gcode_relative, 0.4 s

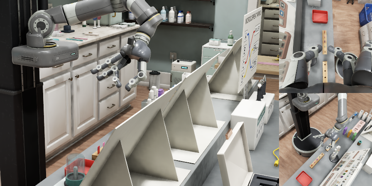R 649 -261 1094, -7 -59 -80, -99 -3 10, 16, tips 0 -22 175, 30 122 160, 0 17 177, -30 121 160. Camera 1469 -1715 1536, -44 85 -27, 88 47 2

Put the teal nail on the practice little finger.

G91 G1 X-15.7 Y-28.5 Z-84.6 A0.0 B0.6 C-0.3 S17.2
M100 (thumb) 0.0 0.9 0.6
M100 (index) 0.0 1.1 -1.2
M100 (middle) 0.0 -0.2 0.0
M100 (ring) 0.0 0.8 -1.1
